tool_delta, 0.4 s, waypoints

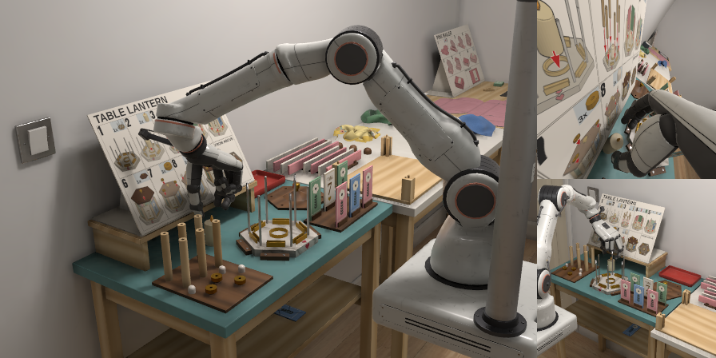R -163 617 1449, -3 100 1, 57 1 82, 62, tips 22 24 177, 34 108 178, 9 108 178, -14 57 94, -30 55 85. Base. Camera 720, -1 35 94, 100 3 0

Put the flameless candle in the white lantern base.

R500500525500500497489t500505500i500494500m500494500r500501500l500500500 B500500500
